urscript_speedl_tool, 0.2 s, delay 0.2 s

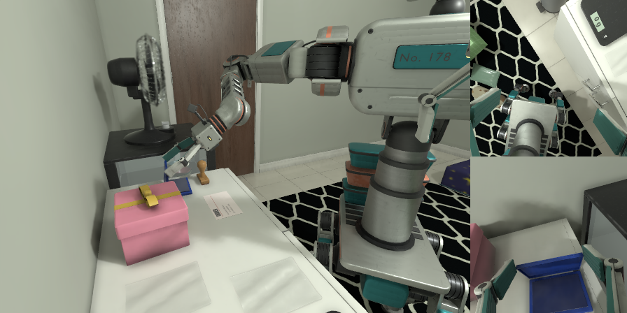R -210 297 675, -79 56 -26, -32 0 95, 110. L 358 122 324, 0 100 0, -93 0 37, 144. Camera 386, -1 38 93, 100 2 0

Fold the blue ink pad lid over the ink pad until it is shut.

speedl(in_tool([0.001, -0.002, 0.002, -0.03, 0.02, -0.02]), a=5) # right
rq_move(62) # right
speedl(in_tool([0.000, 0.000, 0.000, 0.00, 0.00, 0.00]), a=5) # left
rq_move(0) # left
